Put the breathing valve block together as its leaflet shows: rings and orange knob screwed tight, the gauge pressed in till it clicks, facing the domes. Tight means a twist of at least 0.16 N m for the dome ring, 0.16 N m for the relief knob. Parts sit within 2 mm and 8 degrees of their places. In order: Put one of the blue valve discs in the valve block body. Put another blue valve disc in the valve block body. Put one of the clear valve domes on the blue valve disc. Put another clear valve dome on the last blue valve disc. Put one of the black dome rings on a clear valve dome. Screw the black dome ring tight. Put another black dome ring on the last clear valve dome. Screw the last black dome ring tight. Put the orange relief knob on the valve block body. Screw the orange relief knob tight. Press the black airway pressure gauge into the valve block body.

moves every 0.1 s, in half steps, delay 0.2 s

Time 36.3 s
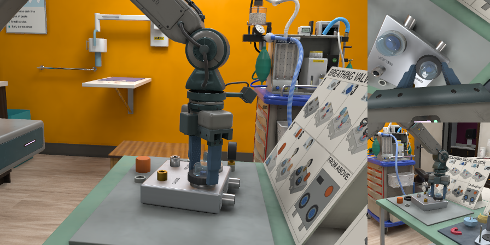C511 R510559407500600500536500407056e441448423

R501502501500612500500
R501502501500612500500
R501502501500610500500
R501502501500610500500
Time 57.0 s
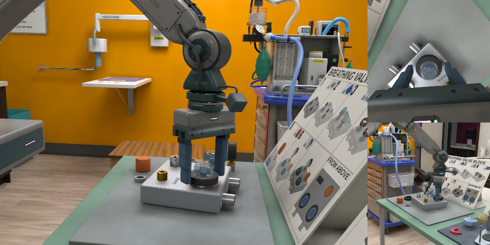C511 R510559407500600500426500433070e444449435

R499500499500386500500
R500500500499386501500
R500500500499386501500
R500500500500386500500
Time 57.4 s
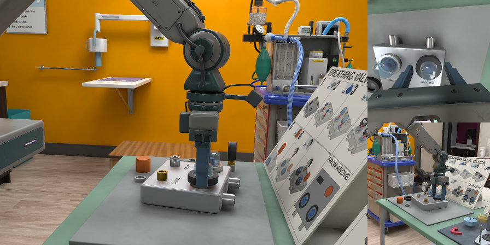C511 R510559407500600500500500400070e442448428

R499500499500386500500
R500500500500386500500
R500500503500386500500
R500500500500386500500
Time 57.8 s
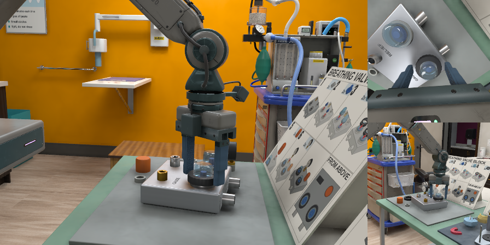C511 R510559407500600500574500433070e440448420

R499500499500386500500
R500500500500386500500
R500500500499386501500
R500500500499386501500
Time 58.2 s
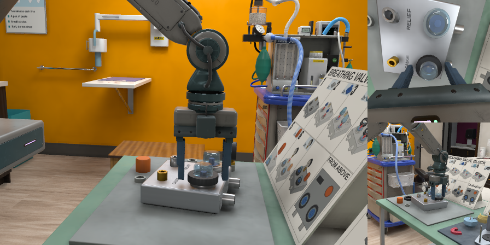C511 R510559407500600500599500510070e439449412

R500500500500388500500
R500500500500406500500
R499500499500430500460
R500502500501460501460
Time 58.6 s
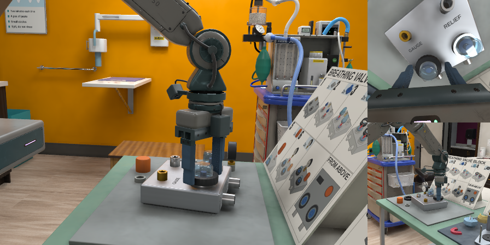C511 R510559407500600500561500580070e437452405

R500500500500482500460
R500500500500496500490
R500500500500500500490
R500500500500500500490
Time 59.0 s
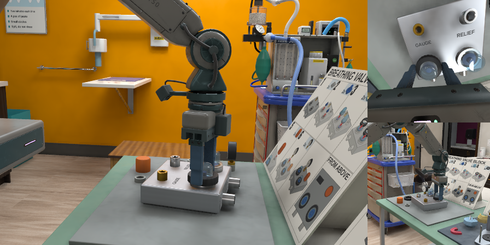C511 R510559407500600499538500593057e436453401

hold
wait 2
R500500500500548500507
R500500500501594499500
R500500500501614499500
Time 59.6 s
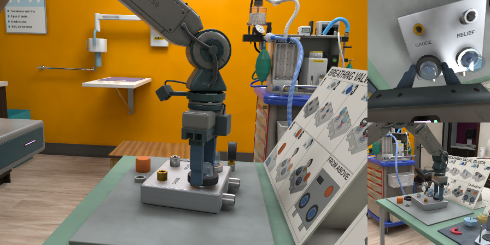C511 R510559407500600500540500591057e436453401

R500500500500614500500
R500500500500614500500
R500500500500614500500
R500500500500614500500
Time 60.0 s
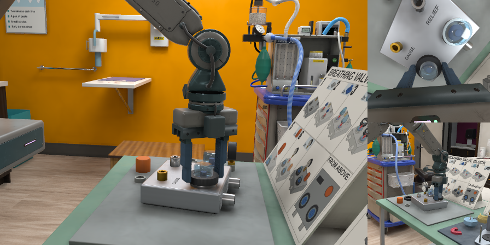C511 R510559407500600500595500533057e438451408

R500500500500614500500
R500500500499614499500
R500500500499614499500
R500500500500614500500
